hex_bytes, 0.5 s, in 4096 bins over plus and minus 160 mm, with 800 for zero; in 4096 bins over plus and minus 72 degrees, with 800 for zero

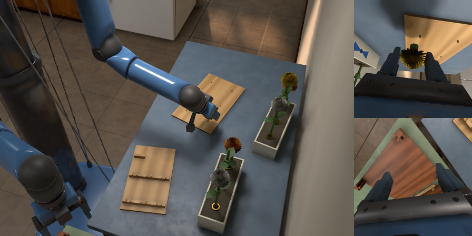R -278 838 388, 5 100 -5, 80 -1 61, 94. L 119 967 887, 36 82 45, -79 0 62, 53. Base. Camera 1048, 0 75 66, 100 0 0

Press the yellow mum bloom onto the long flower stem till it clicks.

80080080080080080000087F49C2508EF7F29597F0800800800
